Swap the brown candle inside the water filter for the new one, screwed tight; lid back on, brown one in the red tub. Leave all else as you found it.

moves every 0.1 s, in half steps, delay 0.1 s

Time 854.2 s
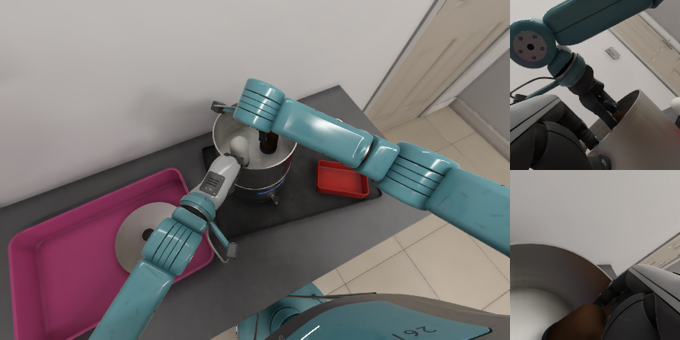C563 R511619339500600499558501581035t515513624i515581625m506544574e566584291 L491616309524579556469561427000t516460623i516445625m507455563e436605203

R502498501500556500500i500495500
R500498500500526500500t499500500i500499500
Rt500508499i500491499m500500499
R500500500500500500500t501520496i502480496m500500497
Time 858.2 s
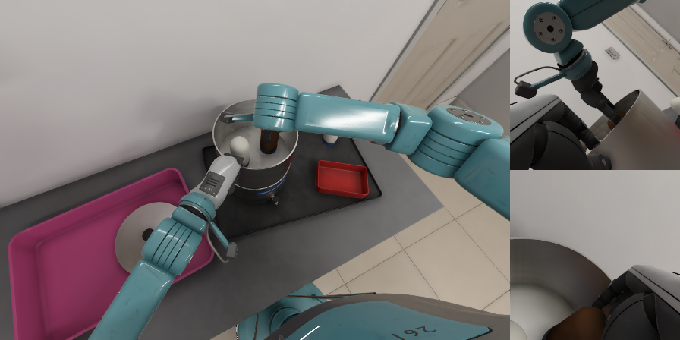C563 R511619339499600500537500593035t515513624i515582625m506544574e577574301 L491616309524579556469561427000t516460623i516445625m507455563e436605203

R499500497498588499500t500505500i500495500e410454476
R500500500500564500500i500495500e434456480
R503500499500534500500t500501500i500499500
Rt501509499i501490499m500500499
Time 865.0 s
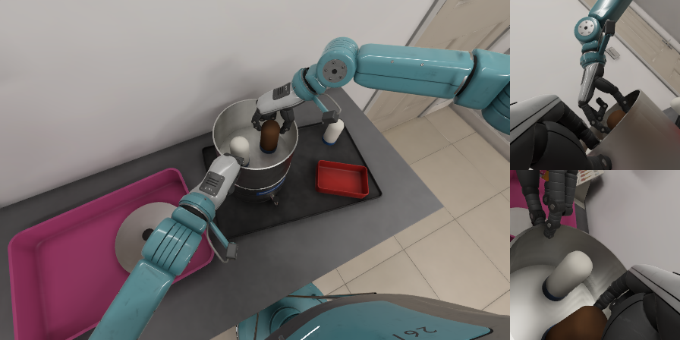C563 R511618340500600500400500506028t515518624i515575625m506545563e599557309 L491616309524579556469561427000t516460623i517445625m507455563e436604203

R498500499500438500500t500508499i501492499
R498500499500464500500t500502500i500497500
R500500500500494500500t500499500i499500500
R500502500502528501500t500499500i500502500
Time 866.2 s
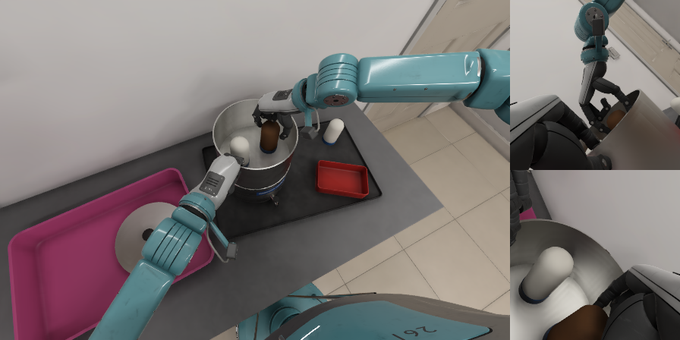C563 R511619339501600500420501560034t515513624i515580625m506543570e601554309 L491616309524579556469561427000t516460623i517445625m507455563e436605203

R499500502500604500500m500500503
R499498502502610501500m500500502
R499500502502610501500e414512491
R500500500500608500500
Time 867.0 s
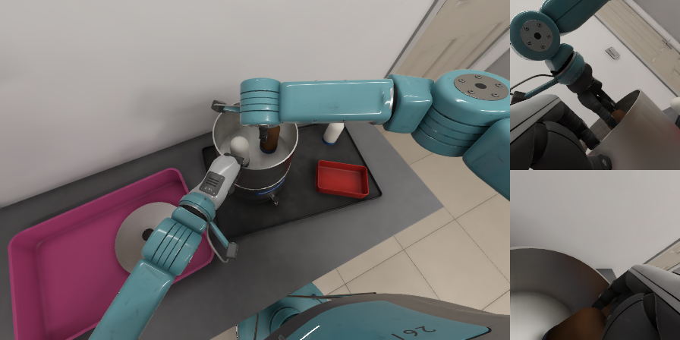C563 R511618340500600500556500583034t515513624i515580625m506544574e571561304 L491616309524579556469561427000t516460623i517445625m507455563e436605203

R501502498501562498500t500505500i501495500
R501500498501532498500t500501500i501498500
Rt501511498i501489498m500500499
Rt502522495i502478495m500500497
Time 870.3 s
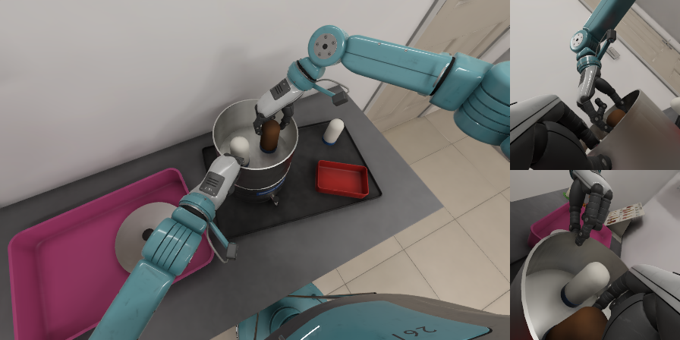C563 R511618339500600500404500471027t514517624i515575625m506545563e590560308 L491616309524579556469561427000t516460623i517445625m507455563e436605203

hold
R500500500t500507499i500493499
R500504500500506500500t500503500i500497500
R500504500500528500500t500499500i500501500 Lt503486495
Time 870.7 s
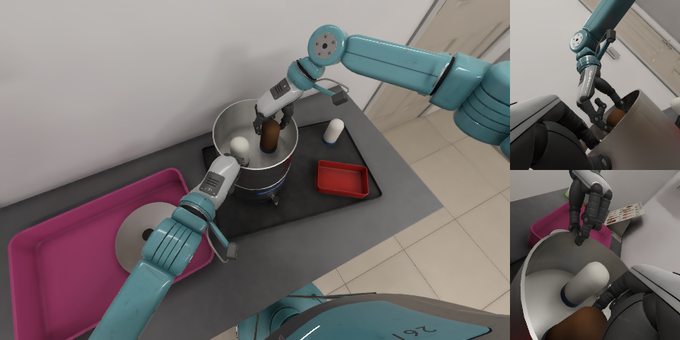C563 R511618339500600500404500472027t515517624i515575626m506545563e590560308 L491616309524579556469561427000t516460623i517445625m507455563e436605203

R502504501500552500500t500499500
R502502501501566498500t500498500i500502500
R500500500500572500500t500498500i500502500
R500500500499574502500t500496500i500504500
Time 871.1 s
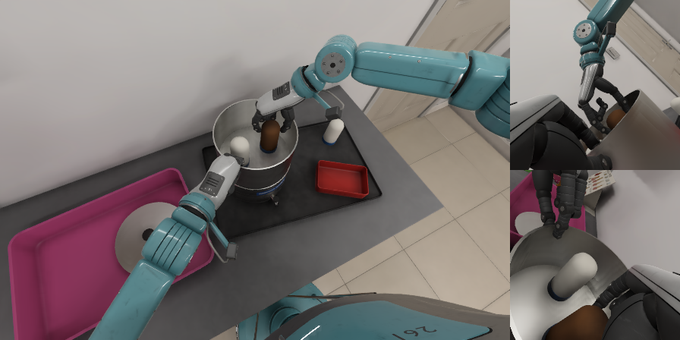C563 R511618339501600501400501509031t514515624i516578626m506545563e597558309 L491616309524579556469561427000t516460623i517445625m507455563e436605203

R501502498499574502500i500504500m500500501
R501500498500574500500t501498500m500499505
R498500499500580500500i500501500m500500506
R497498501500592500500t501500500m500500506
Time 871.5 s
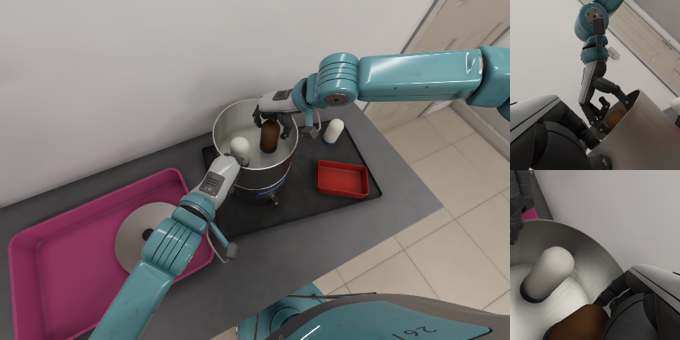C563 R512619339501600500419501558035t515512624i515581626m506544566e600553309 L491616309524579556469561427000t516460623i517445625m507455563e436605203

R499498502500602500500m500500506
R499498502502608501500m500499505
R499500502502610501500e416514490
R498500499500610500500
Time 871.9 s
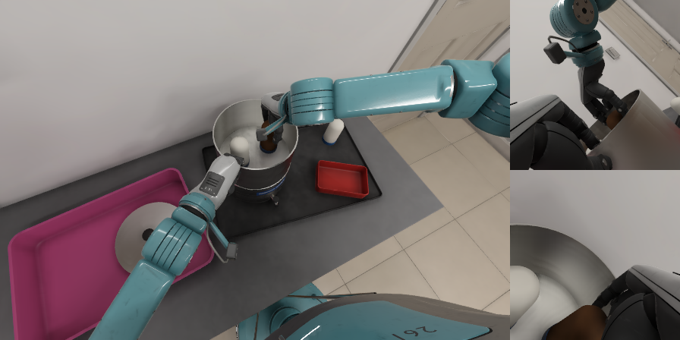C563 R511618339500600500479500598035t515512624i515581626m506544573e591556309 L491616309524579556469561427000t516460623i517445625m507455563e436605203

R500500500500610500500
R500502500501608498500e396516467
R501502498499602497500t500504500i500496500
R499500497498588499500t500505500i500495500
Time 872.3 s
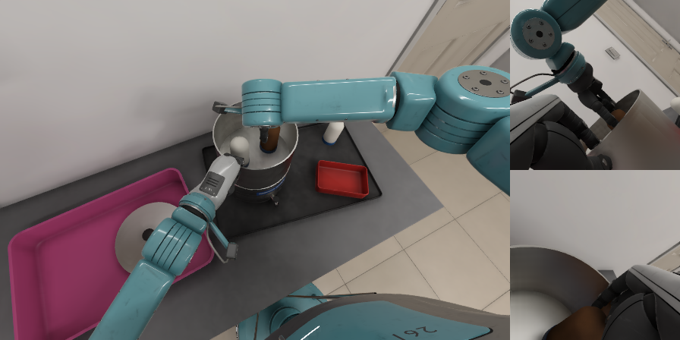C563 R511618340500600500554500584035t515512624i515581626m506543574e571560304 L491616309524579556469561427000t516460623i517445625m507455563e436604203

R500500496500566500500t500505500
R501500498501534498500t500504500i500496500
R500500500500508500500t500503499i500495499
R500502500500498500500t501513498i501485497m500500498
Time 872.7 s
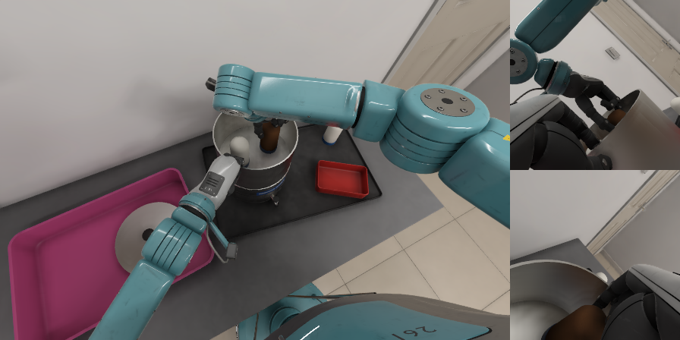C563 R511618339500600500582500557028t515517624i516577626m506543574e557561297 L491616309524579556469561427000t516460623i517445625m507455563e436605203

R500502500500490500500t501522495i502476494m500500497
R498500499500466500500i502478495m500500497
R500500500500440500500t501520496m500500497e564492534
R500500500500416500500t501517497i503481496m500500497
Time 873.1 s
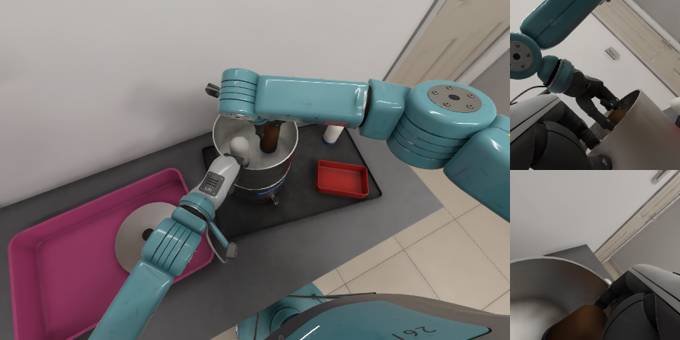C563 R511618339500600500571500570025t515519624i515575625m506543571e560561299 L491616309524579556469561427000t517460623i517445625m507455563e436605203

R500502500500402500500t500515497i502483497m500500497
R500502500500394500500t501512498i502486498m500500497e599482533
R500502500498392499500t500511498i501488498m500500497
R500502500498392499500t500509499m500500497
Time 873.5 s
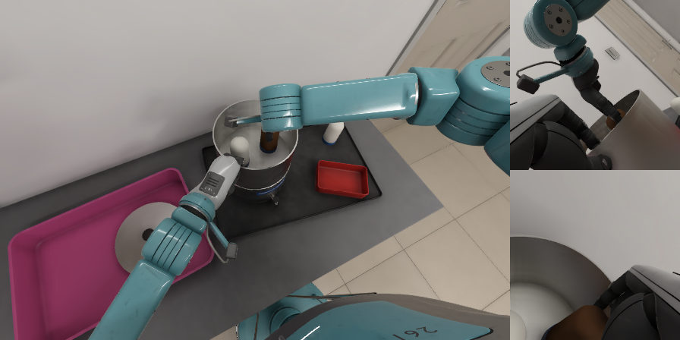C563 R511618339500600501508499600025t515519624i515575625m506543567e579558306 L491616309524579556469561427000t516460623i517445625m507455563e436604203

R500502500497394501500t500508499i501489499m500500497e585486511
R500502500499392502500i502490499m500501498
R499502497499396502500t500508499m500501498e554476503
R501502498497410501500t500507499i502491499m500501499
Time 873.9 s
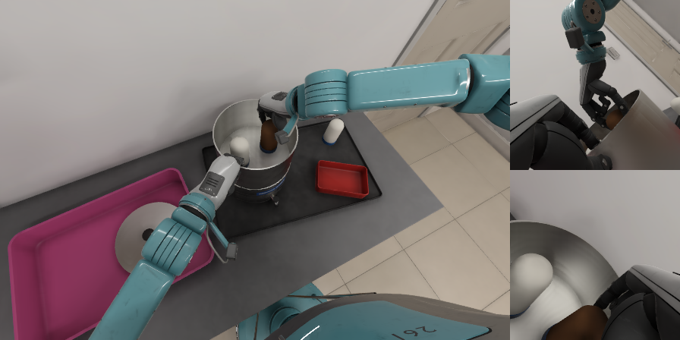C563 R511618339501600500435500576026t515518624i515576626m506544564e596555309 L491616309524579556469561427000t516460623i517445625m507455563e436605203

R500502500498422499500
R500502500500428500500
R500502500500430500500
R500502500500428500500
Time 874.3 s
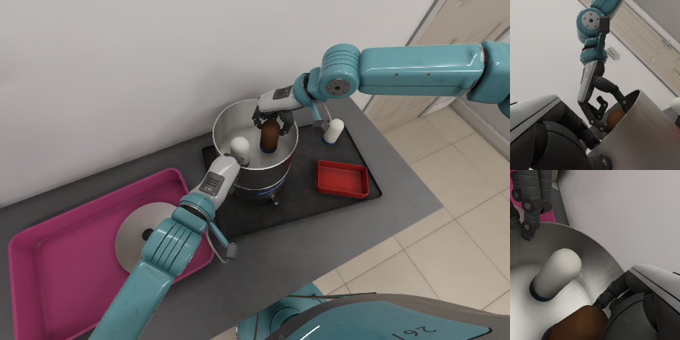C563 R511618339500600500405500530027t515519624i516576626m506545563e600552309 L491616309524579556469561427000t517460623i517445625m507455563e436605203

R498502499500428500500e466550493
R498502499500430500500
R499502497498440499500
R499502497498464499500
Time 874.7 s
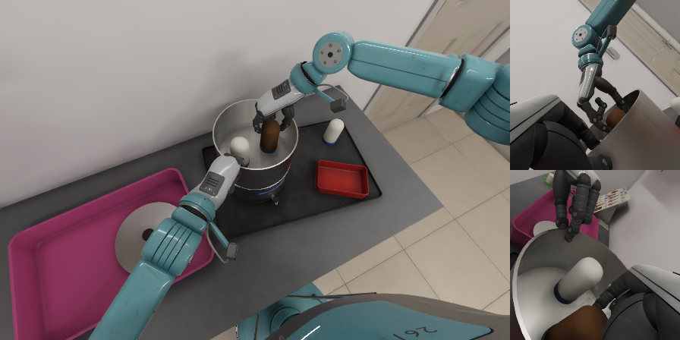C563 R511618339500600500402500481027t515518624i516575626m506545563e594560308 L491616309524579556469561427000t517460623i517445625m507455563e436604203

R501502498500488500500
hold
Rt501509499i500492499
hold
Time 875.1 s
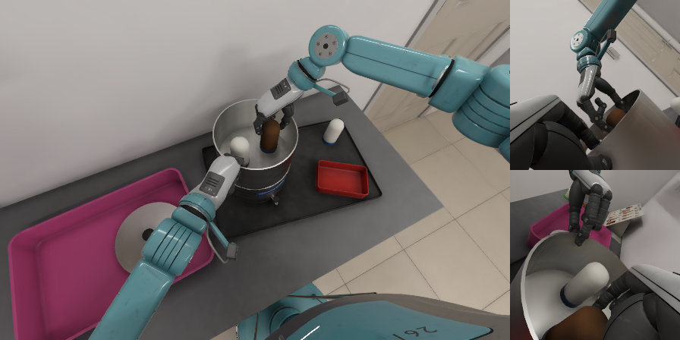C563 R511618339499600500404499471027t514517624i515575626m506545563e590561308 L491616309524579556469561427000t517460623i517445625m507455563e436604203

R500498500
R500494500
R500494500t502507500i501493499
Rt502506500i501494499
Rt502505499m500500501
Rt501504499i500496499m500500502
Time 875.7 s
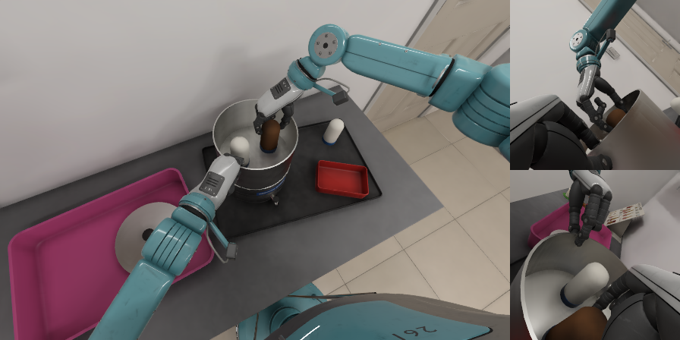C563 R511618339500600500404500471027t514517625i515575626m506545563e590561308 L491616309524579556469561427000t517460623i517445625m507455563e436604203

Rm500500503
Rt501503500i500497500m500500501
R500502500t500501500i500499500m500500499
R500504500500510500500t500499500i500501500m500500498
R500504500500534500500t500499500
